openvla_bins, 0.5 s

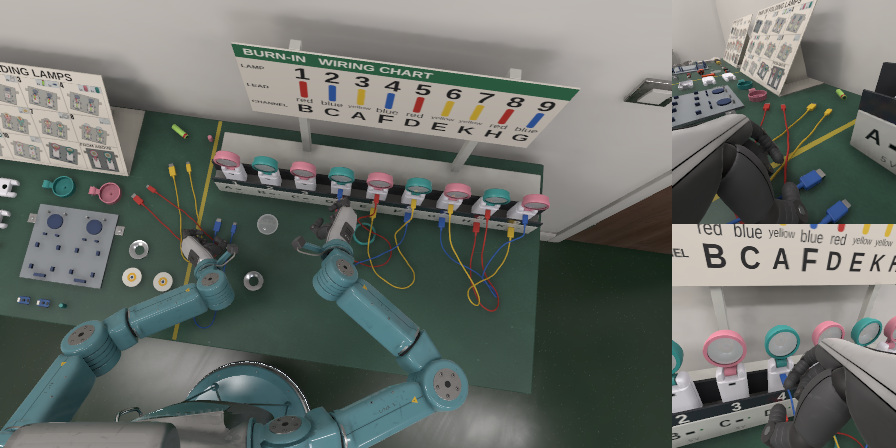R -27 -21 1210, -45 -22 87, 69 -70 18, 12, tips 17 28 107, 17 66 108, 6 44 74. L -318 29 1360, 21 -35 91, 94 34 -8, 16, tips 17 -25 106, 17 -69 108, 6 -43 74. Base. Camera 1357, 1 -24 -97

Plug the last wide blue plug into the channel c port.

128 128 128 128 128 128 31 128 128 128 128 128 128 128 128 128 132 123 143 128 128 130 44 128 128 128 128 128 128 128 128 128 128 128 128
